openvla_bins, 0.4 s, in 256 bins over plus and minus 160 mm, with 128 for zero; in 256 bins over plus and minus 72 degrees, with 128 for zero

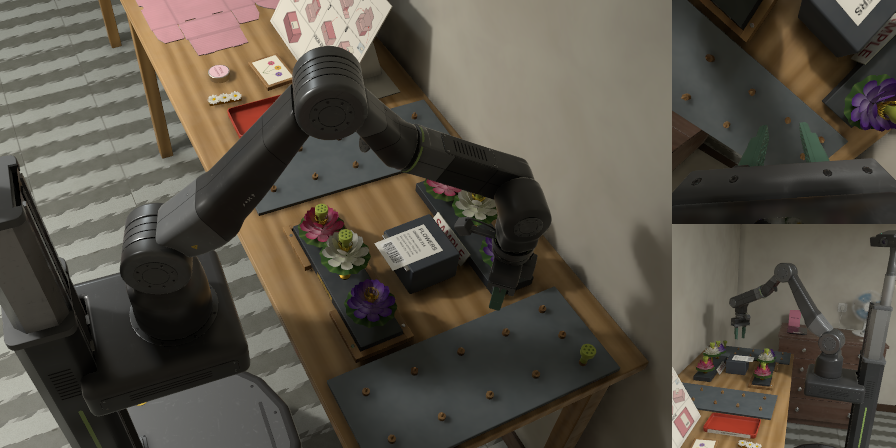R 293 124 1374, -1 65 76, 33 -72 61, 40. Base. Camera 2060, 0 -65 -76

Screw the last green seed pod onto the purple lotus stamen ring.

193 161 122 128 93 87 94 128 128 128
